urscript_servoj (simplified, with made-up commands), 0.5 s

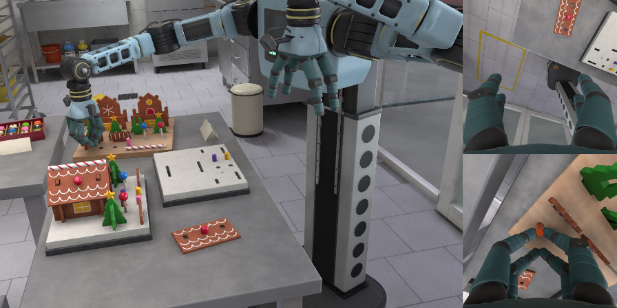R joints 73 44 -78 59 -101 84 -3, 581 -357 48, 0 0 -100, -95 -30 0, 6, tips 18 -11 131, 19 11 132, -19 5 130, -19 -6 130. L joints 109 80 -79 120 -71 113 -46, 358 328 300, 0 0 -100, 0 -100 0, 112, tips 19 66 131, 19 -66 131, -19 -66 131, -19 66 131. Torso joints 677. Base. Camera 916 945 563, -49 -77 -41, -83 56 -4
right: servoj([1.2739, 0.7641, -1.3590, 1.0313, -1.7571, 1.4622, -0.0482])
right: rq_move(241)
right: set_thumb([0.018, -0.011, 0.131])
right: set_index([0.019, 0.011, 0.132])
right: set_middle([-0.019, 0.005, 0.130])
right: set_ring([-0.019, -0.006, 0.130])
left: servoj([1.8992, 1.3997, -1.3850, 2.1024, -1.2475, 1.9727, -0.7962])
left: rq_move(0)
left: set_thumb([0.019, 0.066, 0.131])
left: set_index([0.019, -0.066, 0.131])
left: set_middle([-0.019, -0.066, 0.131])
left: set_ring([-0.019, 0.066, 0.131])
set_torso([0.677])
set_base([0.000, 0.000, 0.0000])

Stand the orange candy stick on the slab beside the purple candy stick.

right: servoj([1.3122, 0.8645, -1.3437, 1.3925, -1.7418, 1.5666, 0.1030])
right: rq_move(255)
right: set_thumb([0.018, -0.002, 0.127])
right: set_index([0.019, -0.004, 0.125])
right: set_middle([-0.019, -0.006, 0.125])
right: set_ring([-0.019, 0.005, 0.125])
left: servoj([1.8994, 1.4005, -1.3848, 2.1030, -1.2473, 1.9728, -0.7963])
